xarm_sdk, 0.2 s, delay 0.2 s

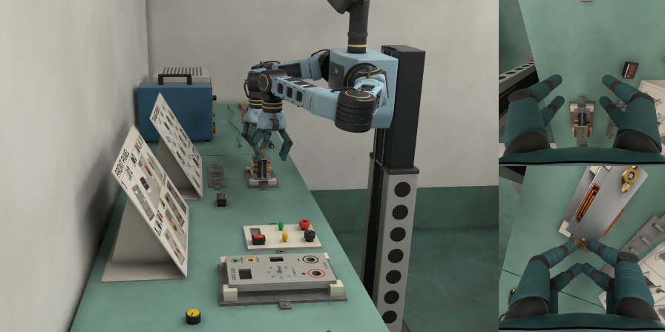R 373 -57 111, 1 0 -100, 84 54 0, 13, tips 18 -13 131, 19 16 132, -19 6 127, -19 -6 128. L 363 236 161, 0 0 -100, 100 -1 0, 55, tips 19 36 131, 19 -35 131, -19 -35 131, -19 36 131. Base. Camera 581 1778 635, -9 -95 -31, -100 10 1
right.set_servo_cartesian([373.1, -57.2, 111.4, 179.9, 0.4, 122.6])
right.set_gripper_position(102)
right.move_thumb(18.4, -13.2, 131.2)
right.move_index(18.6, 16.4, 132.0)
right.move_middle(-18.6, 6.2, 127.4)
right.move_ring(-18.6, -5.5, 127.6)
left.set_servo_cartesian([362.9, 235.7, 161.2, 179.8, 0.0, 89.6])
left.set_gripper_position(421)
left.move_thumb(18.6, 36.0, 130.5)
left.move_index(18.6, -35.4, 130.9)
left.move_middle(-18.6, -35.3, 130.7)
left.move_ring(-18.6, 35.8, 131.0)
base.move(0.0, 0.0, 0.0)

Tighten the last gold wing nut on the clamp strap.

right.set_servo_cartesian([368.8, -59.3, 111.2, 180.0, 0.3, 110.3])
right.set_gripper_position(0)
right.move_thumb(19.5, -9.9, 131.4)
right.move_index(18.6, 10.4, 131.3)
right.move_middle(-18.6, -2.7, 123.2)
right.move_ring(-18.6, 3.3, 123.2)
left.set_servo_cartesian([363.4, 235.7, 161.0, 179.8, 0.0, 89.6])
left.set_gripper_position(426)
left.move_thumb(18.6, 36.2, 130.5)
left.move_index(18.6, -35.8, 131.0)
left.move_middle(-18.6, -35.6, 130.7)
left.move_ring(-18.6, 36.4, 131.0)
